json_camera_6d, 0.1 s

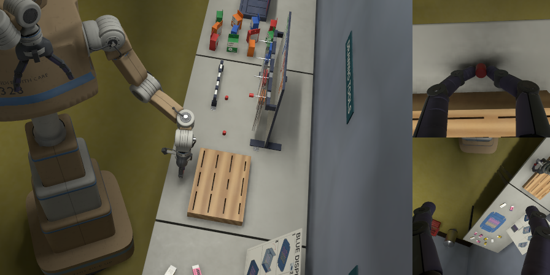R -454 -157 1328, -4 64 77, 93 -26 26, 126, tips 0 -74 146, 0 74 147. L -100 139 1977, -7 57 82, 15 -80 58, 12, tips 0 14 146, 0 -14 147. Base. Camera 1729, 7 -57 -82
{"right": {"position": [-0.454, -0.157, 1.328], "rotation": [-0.363, -0.723, 0.588, 0.931, -0.256, 0.260], "gripper": 0.126, "thumb": [0.000, -0.074, 0.146], "index": [0.000, 0.074, 0.147]}, "left": {"position": [-0.100, 0.139, 1.977], "rotation": [-0.986, -0.165, 0.033, 0.154, -0.803, 0.576], "gripper": 0.012, "thumb": [0.000, 0.014, 0.146], "index": [0.000, -0.014, 0.147]}, "base": [0.000, 0.000, 0.000]}

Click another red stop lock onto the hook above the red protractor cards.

{"right": {"position": [-0.454, -0.157, 1.328], "rotation": [-0.363, -0.723, 0.588, 0.931, -0.256, 0.261], "gripper": 0.126, "thumb": [0.000, -0.074, 0.146], "index": [0.000, 0.074, 0.147]}, "left": {"position": [-0.089, 0.114, 1.964], "rotation": [-0.988, -0.129, 0.084, 0.154, -0.803, 0.575], "gripper": 0.000, "thumb": [0.000, 0.011, 0.145], "index": [0.000, -0.009, 0.145]}, "base": [0.000, 0.000, 0.000]}
